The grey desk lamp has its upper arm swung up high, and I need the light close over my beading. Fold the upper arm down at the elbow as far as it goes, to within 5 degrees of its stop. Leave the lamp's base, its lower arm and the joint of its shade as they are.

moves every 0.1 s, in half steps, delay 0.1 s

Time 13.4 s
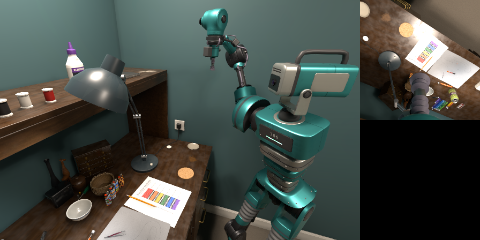C525 R536528434500600500544500410040e575517481

hold
R498502502496498504500
R496506506491496511500e488522529
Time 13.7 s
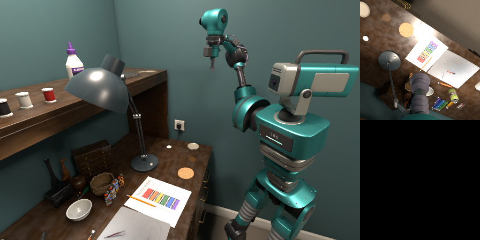C525 R536528434499600499545499411040e575518482

R493510510485496517500e477540547
R489514509478494523500e476550553
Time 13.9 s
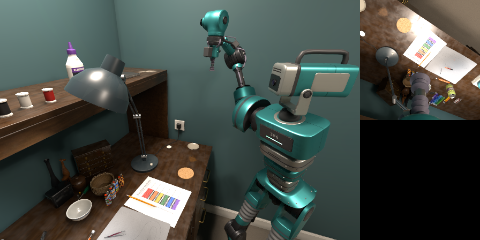C525 R535529435492599493546497411040e572522487

R487514507474494524500e484552551
R485514507474494524500
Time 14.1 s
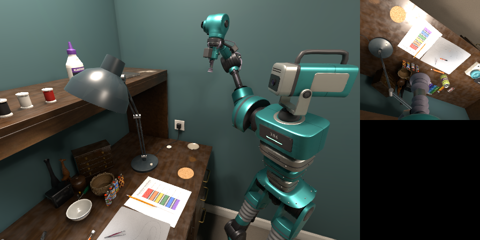C525 R534531436483597483549493413040e570528493

R484514505474492524500
R484514501472492524500
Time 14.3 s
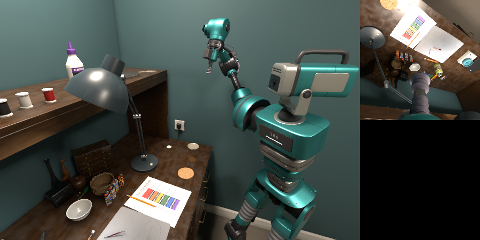C525 R532532436477594476551491415040e570530495

R482514499472492522500
R480514497472494522500
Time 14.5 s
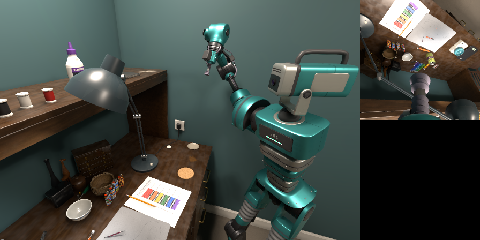C525 R530534436468587463556486418040e567540502

R478512493472494522500
R477512490471494520500
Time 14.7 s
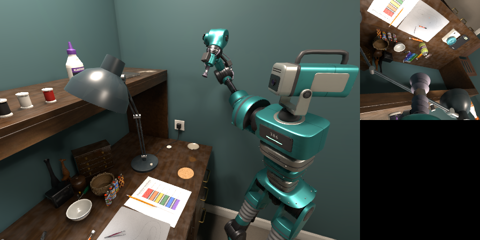C525 R527535435461579453559482421040e565547505

R475512488471494520500
R475512484471494520500
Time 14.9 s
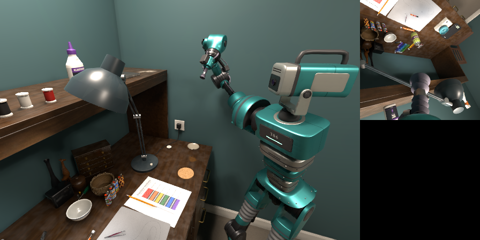C525 R525537434457570443562478425040e561555507

R473512482471494518500
R471510478469494518500
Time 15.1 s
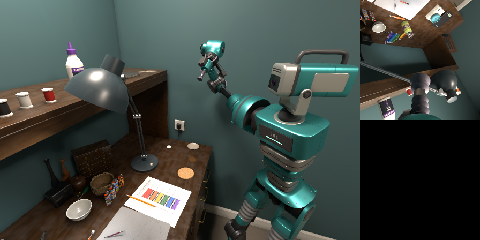C525 R522538432454560435566474429040e556563508

R470510476469494518500
R468510474469496518500
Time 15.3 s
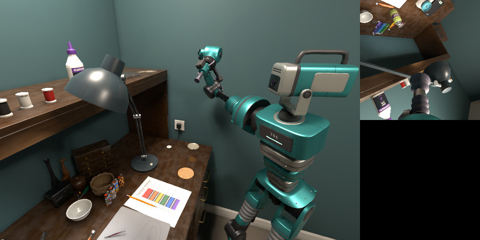C525 R518539429451548427569470434040e550571507

R464508467467496516500
R462506463467496516500e456570471
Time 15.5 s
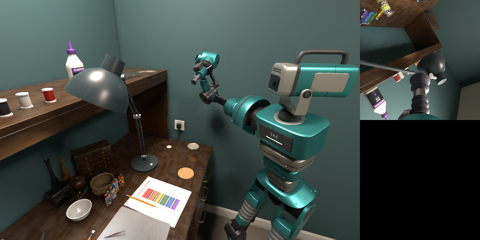C525 R514540426450535421572467440040e545580504

R463504461469498516500e460566469
R461502457467500514500
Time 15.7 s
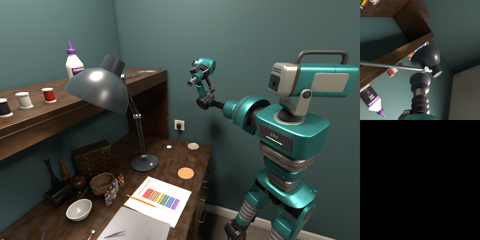C525 R510541422449522417575464445040e541587501

R459500455465500514500
R455500451465500514500
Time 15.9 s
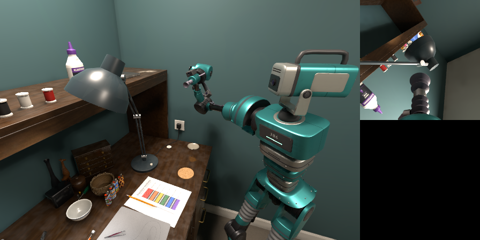C525 R507541418448512415576461448040e539590499

R454496447465502512500
R452494443465504510500
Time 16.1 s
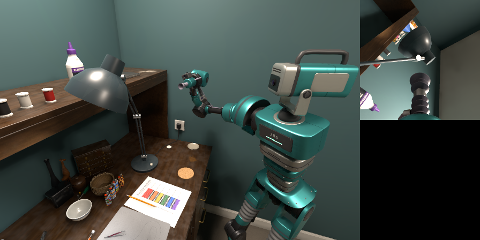C525 R501541412448498415578459453040e536594496

R450490438465506510500e456532441
R448486434465508510500e447540418
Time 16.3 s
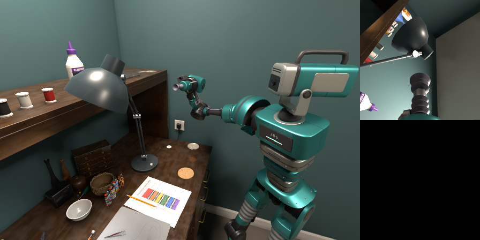C525 R496540405447485417579456458040e533597492

R447482428467510510500e445542400
R443478424467514508500e448542380
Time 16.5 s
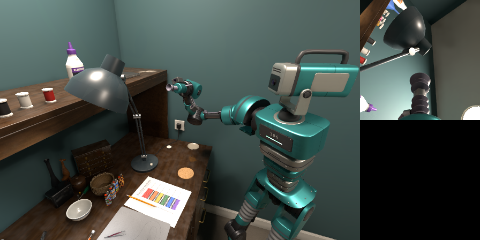C525 R489537396445469423580453462040e524604477

R443470422468516506500e457538363
R443464422470518504500e468530351
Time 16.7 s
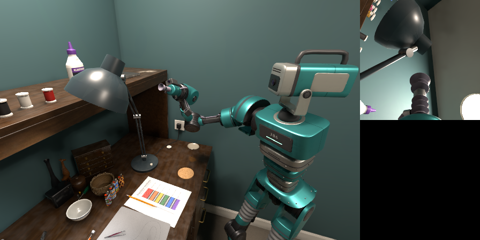C525 R483534387442458430579451464040e519608462

R443462422472520502500
R445458422476524500500
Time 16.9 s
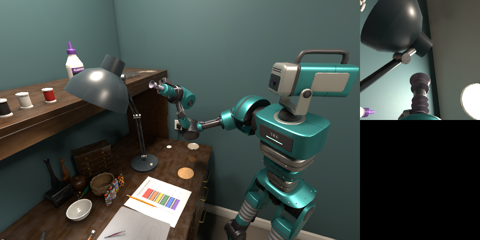C525 R476530378438450439577448464040e516610445

R455458433482522499500e513502337
R465466450488518497500e542510322
